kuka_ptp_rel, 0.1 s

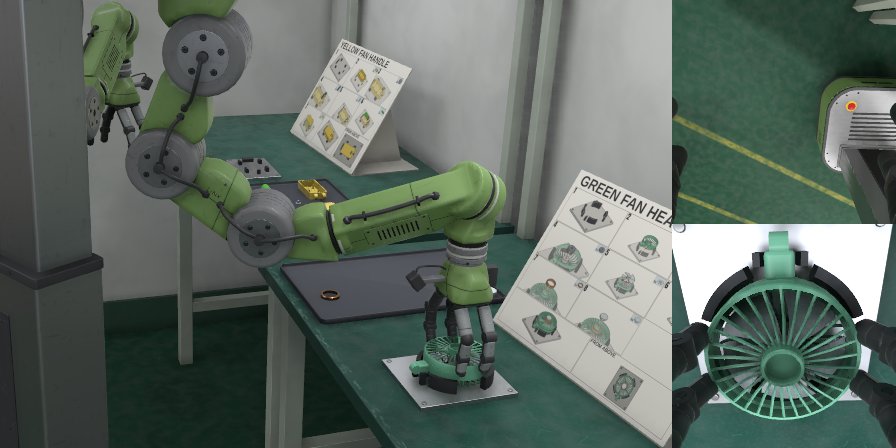R joints 51 -21 63 68 125 141 14, 318 -493 51, 0 0 -100, 50 87 0, 87, tips 19 -52 147, 18 51 147, -18 51 147, -18 -52 146. L joints 35 -21 87 51 108 161 163, 406 426 156, 0 0 -100, 0 -100 0, 126, tips 18 74 147, 18 -74 147, -18 -74 147, -18 74 147. Torso joints 705. Base. Camera -843 -1191 745, 73 59 -35, 64 -76 5

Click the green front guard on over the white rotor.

R: GRIP(71.8)
R: SET_thumb({thumb_x 0.9, thumb_y -2.0, thumb_z 0.0})
R: SET_index({index_x 0.0, index_y 4.1, index_z 1.0})
R: SET_middle({middle_x 0.0, middle_y 3.0, middle_z 1.0})
R: SET_ring({ring_x 0.0, ring_y -3.0, ring_z 1.0})
